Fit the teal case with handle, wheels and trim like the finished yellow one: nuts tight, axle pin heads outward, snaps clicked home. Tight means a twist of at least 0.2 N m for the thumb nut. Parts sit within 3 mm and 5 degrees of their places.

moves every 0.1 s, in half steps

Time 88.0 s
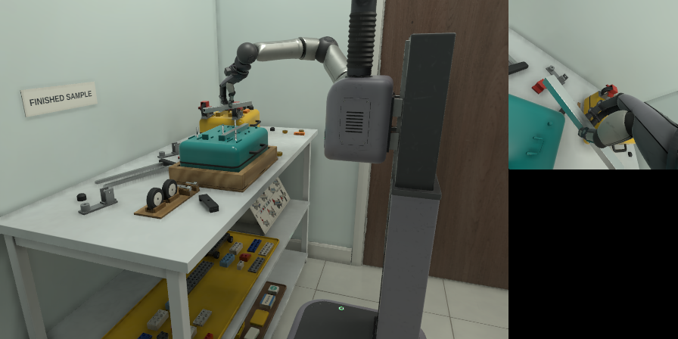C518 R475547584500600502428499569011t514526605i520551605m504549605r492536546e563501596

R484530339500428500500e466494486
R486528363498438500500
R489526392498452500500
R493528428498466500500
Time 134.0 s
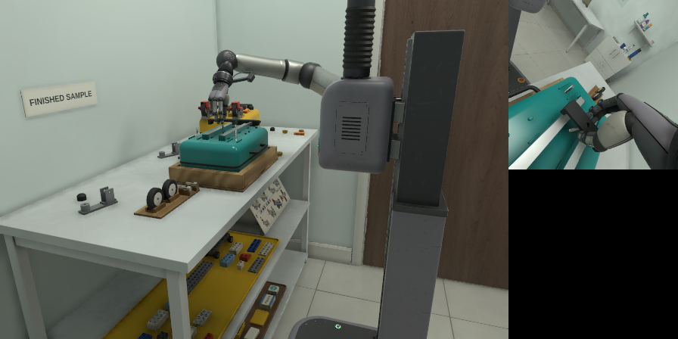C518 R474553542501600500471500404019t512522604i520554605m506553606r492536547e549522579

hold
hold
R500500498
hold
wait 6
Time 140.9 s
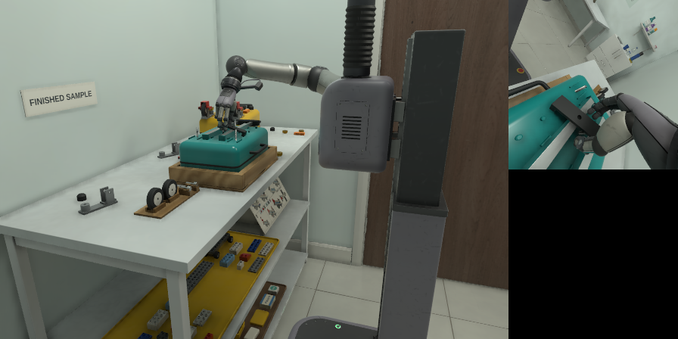C518 R478557541489599503474500403041t512513604i520566605m505567605r492534555e556525581

R531502487503490517500
R522502492502494513500
R511500494501496506500
hold
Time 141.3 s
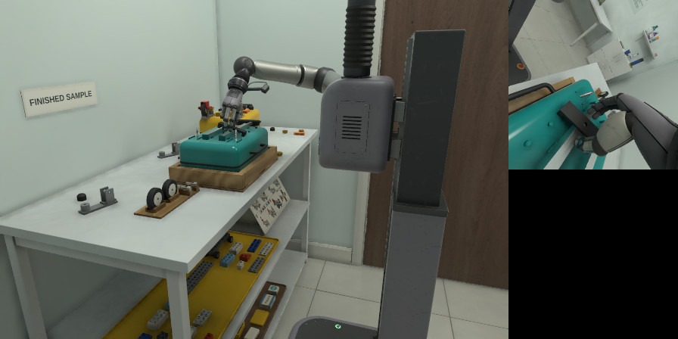C518 R482557540482598504478500403041t512513604i520566605m505567605r492534555e561526582

Rt500504500i500496500m500496500
Rt500505500i500495500m500495500
Rt500505500i500495500m500495500
Rt500504500i500494500m500495500
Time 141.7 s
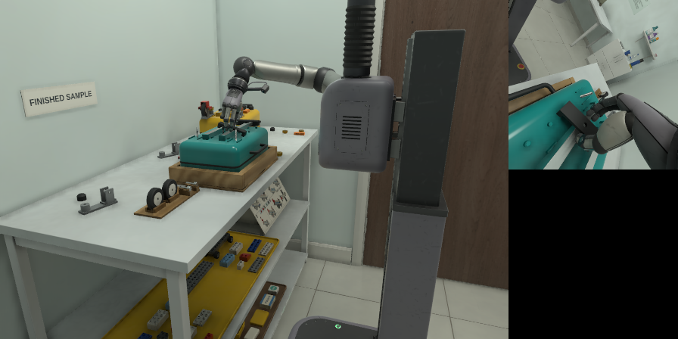C518 R482557540482598504478499402031t512517604i520561606m505562605r492534555e561526582

Rt500504500i500494500m500495500
Ri500494500m500495500
Rt500504500i500494500m500495500
Rt500504500i500494500m500495500
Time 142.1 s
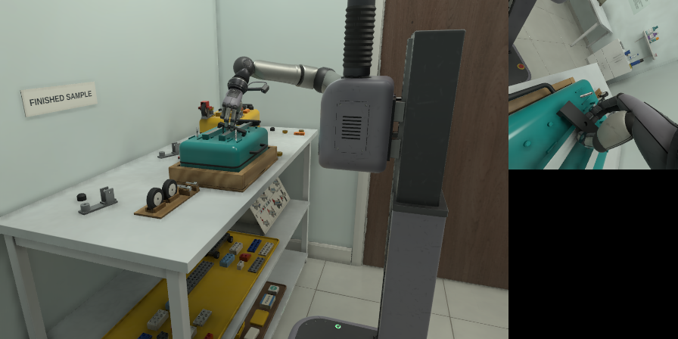C518 R482557540482598504478499402022t513520604i520554606m505555605r492534555e561526582

Rt500499500i500499500m500495500
Rt500503499i500497499m500499499
Rt501510498i499494498m500497498r500500499
Rt502518495i499492497m500495497r500500497
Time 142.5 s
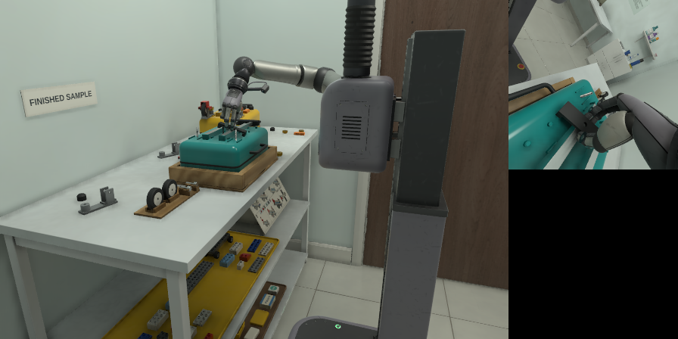C518 R482557540482598504478499402020t512521604i520553606m505554605r492534555e561526582

Rt502519495i499491497m500493497
Ri499490497r500500498
Rr500500498
Rr500500498
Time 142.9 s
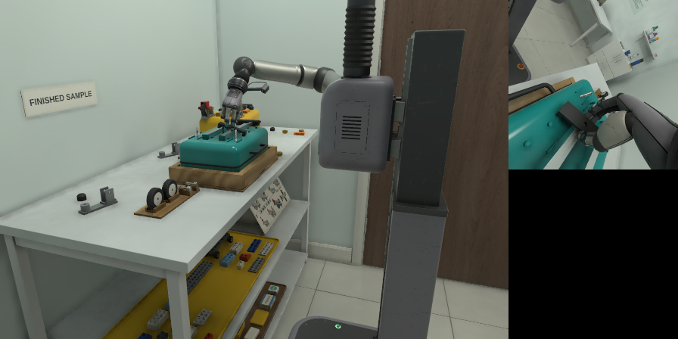C518 R482557540482598504478499402019t512521604i521552606m506554605r492534551e561526582

Rr500500498
hold
Rr500500498
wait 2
R496486499499502496500r500501499
R489476502498506489500
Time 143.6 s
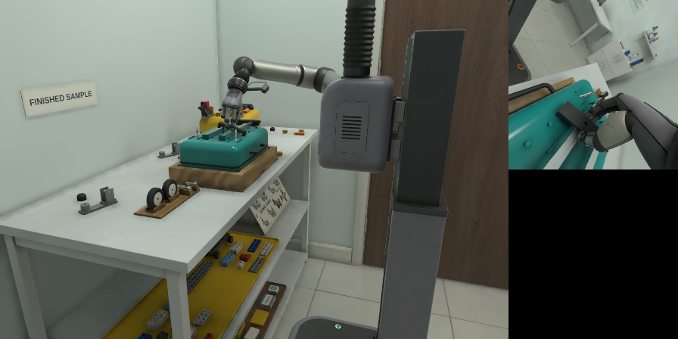C518 R481557540482598503478499402019t512521604i521552606m506554605r492534548e561526582

R473474505495516473500
R458482509491524460500t503518495r500501499
R452490510488526455500
R457496511489524459500
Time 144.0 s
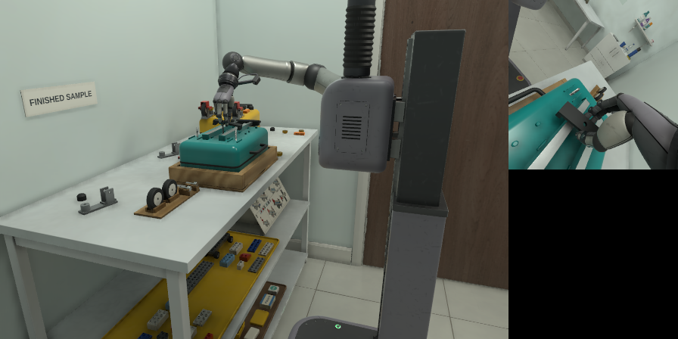C518 R477554541498600501469500405019t513522604i521552606m506554605r492536547e551523580

R473498505493516472500
hold
hold
R500498498
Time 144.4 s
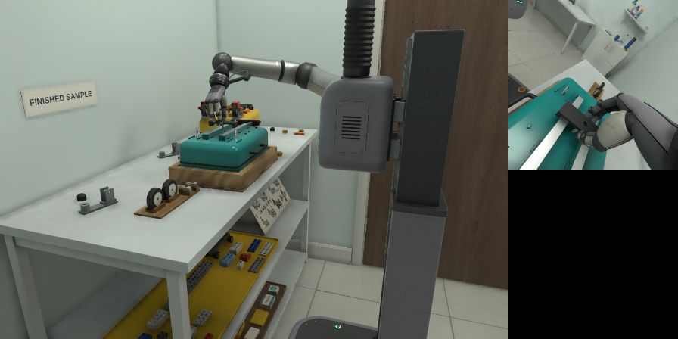C518 R473553542514599496461501408019t513522604i521553606m506554605r492536547e546522578

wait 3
R500498498
hold
hold
R500502500
R498506500
R498508500
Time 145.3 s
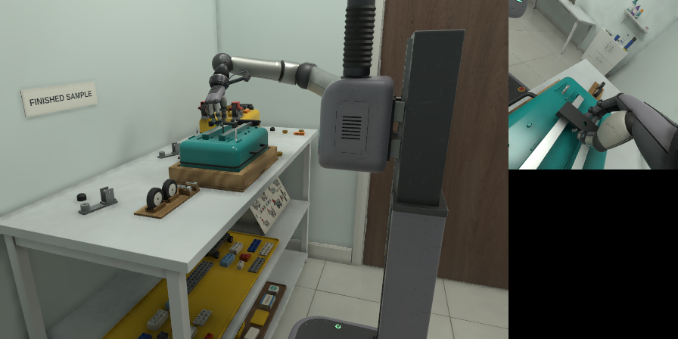C518 R473554542513599496461501408019t513522604i521553606m506554605r492536547e546522578

hold
R500502498
hold
R500502498
R500504498
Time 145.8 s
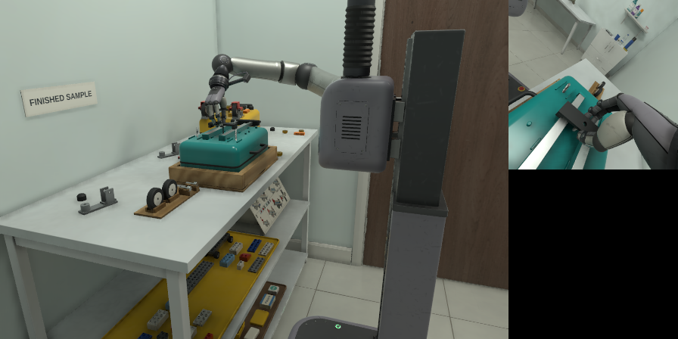C518 R473555542513599496461501408019t513522604i521553606m506554605r492536547e546522578

R500506498
hold
hold
hold
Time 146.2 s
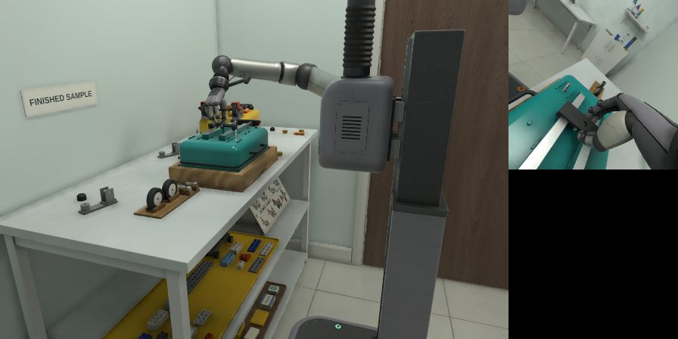C518 R473556542513599496461501408019t513522604i521553606m506554605r492536547e546522578

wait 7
R502506498
R502514498498498502500
R502518498
R501518496
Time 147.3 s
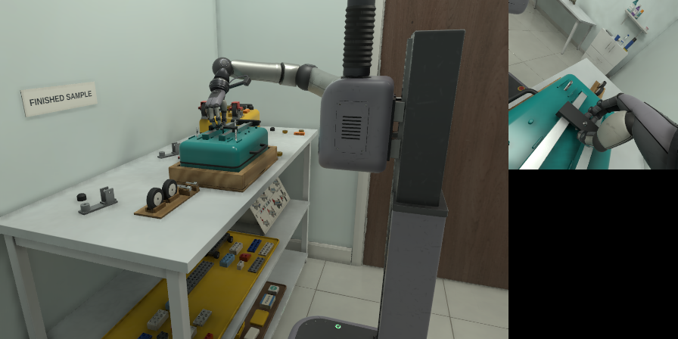C518 R473558542513599495461501408019t513522604i521553606m506554605r492536547e546523578

R501512496500500500500
hold
R500500498
hold
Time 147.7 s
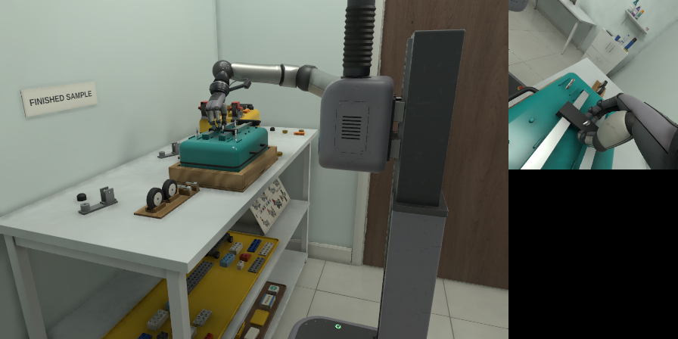C518 R473559542513599495461500408019t513522604i521553606m506554605r492536547e546524579

hold
hold
Rt503518494m499494498
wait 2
Rt501509498i499494498m500497499
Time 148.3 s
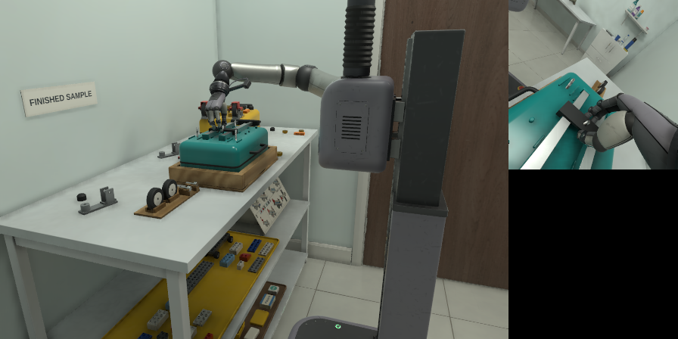C518 R473559542513599495461500408019t514522604i521553606m505554605r492536547e546524579

Rt499500500i500499500m501500500
Rt500498500i500501500m500501500
Rt500498500i500503500m500503500
Rt500497500i500504500m500504500
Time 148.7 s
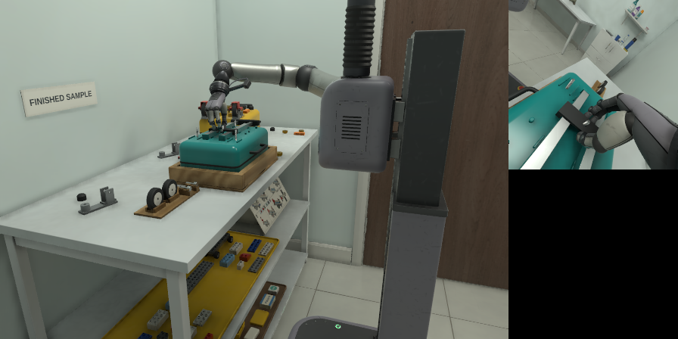C518 R473559542513599495461500408023t513519604i521555606m506556605r492536547e546523579

Rt500494500i500509500m500506500r500499502
Rt500497500i499507499m500505500r500499504
Rr500498505
Rr500499505
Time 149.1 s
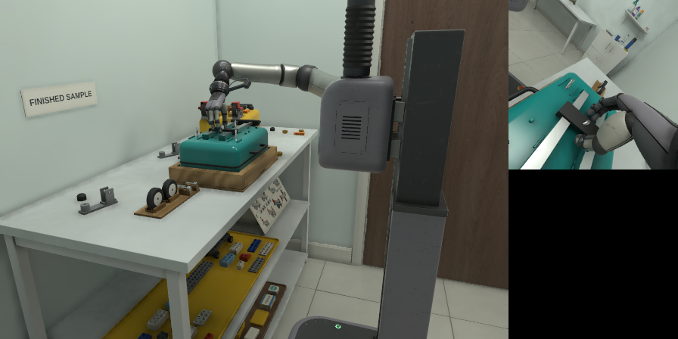C518 R473559542513599495461500408034t513515604i520562605m506562605r492534551e546524579

Rm499501500r500499504
R500488498t500496500i500504500m499505500r500500503e498502500
R500470498e498500500
R494456499500506500500
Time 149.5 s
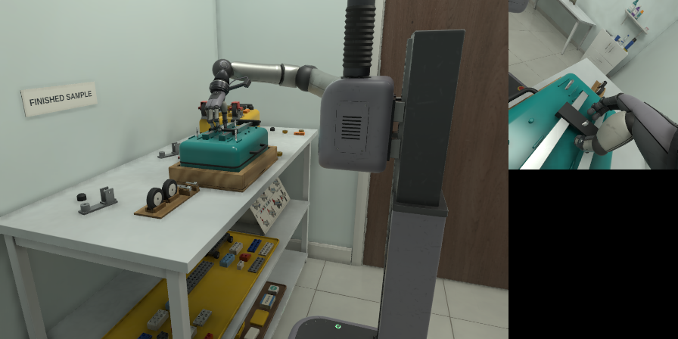C518 R473558542513599495461500408040t513513604i520566605m505566605r492534555e546524579

R488454500500514500500t500499500
R469464505500532498500
R443478512500556498500
R419496522499578496500
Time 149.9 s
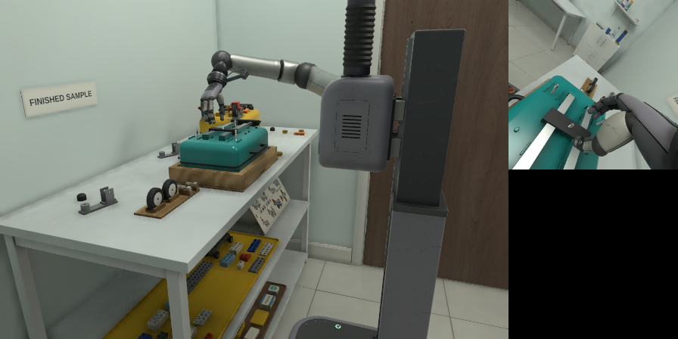C518 R469552543513599493447501415042t513512604i520567605m505567605r492534555e545521578

R405510534496592497500
R402520545496600497500
R404528558496604499500e483496491
R411532567496606499500e483498491
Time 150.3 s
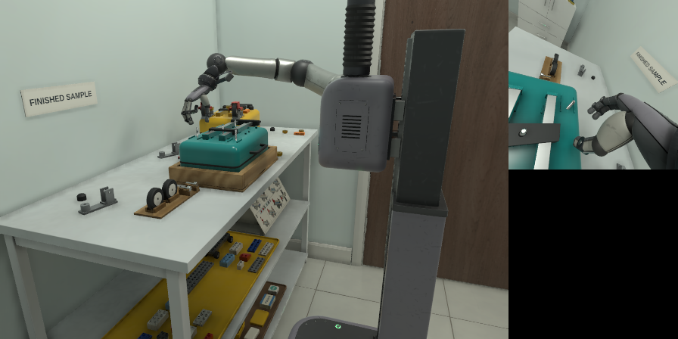C518 R453554550509598485411501455042t513512604i520567605m505567605r492534555e542519576

R417534576496606501500
R428536585496608501500
R439536591495608503500
R450534595495606503500
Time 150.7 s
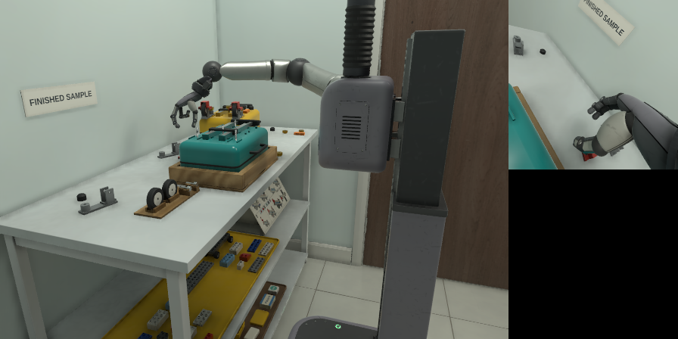C518 R439560563498598479401501514042t513512604i520567605m505567605r492534555e538518574

R464534599497606504500e475490483
R476534601497606504500
R490536600499608504500
R503536598499608506500
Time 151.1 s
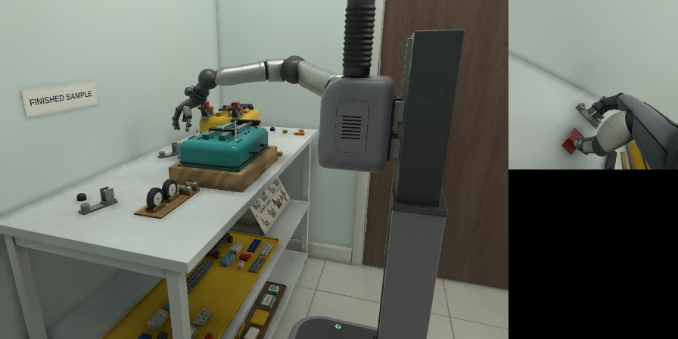C518 R434566580485597482427502568042t513512604i520567605m505567605r492534555e533516571

R515534594501608506500e467506480
R527534586501606506500
R539534578501606506500
R546534569501606506500
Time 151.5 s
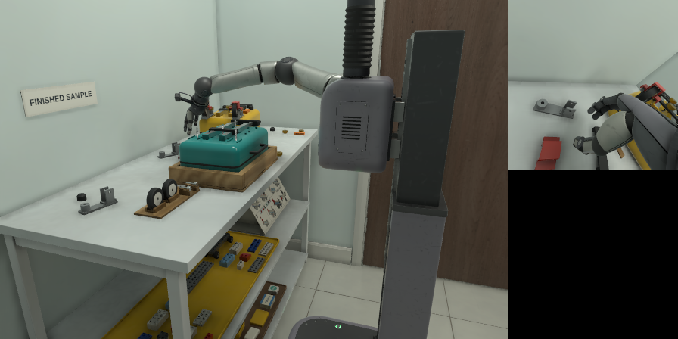C518 R436572594475597492471501596042t513512604i520567605m505567605r492534555e528517567

R554534559503606505500
R561534546503604505500
R561530531503598505500
R556526518503584505500e473528481
